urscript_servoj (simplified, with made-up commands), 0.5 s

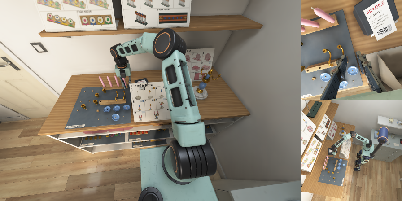R joints 0 55 44 74 -39 66 47, 584 244 148, 0 0 -100, -1 -100 0, 32. Torso joints 437. Base. Head -7 53. Camera -6 126 716, 60 -7 -80, -11 -99 0
servoj([0.0087, 0.9626, 0.7659, 1.2902, -0.6796, 1.1478, 0.8222])
rq_move(196)
set_torso([0.437])
set_base([0.000, 0.000, 0.0000])
set_head([-0.1152, 0.9220])

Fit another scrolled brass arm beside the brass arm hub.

servoj([-0.2188, 1.0954, 0.7263, 1.0790, -0.6542, 1.2099, 0.8973])
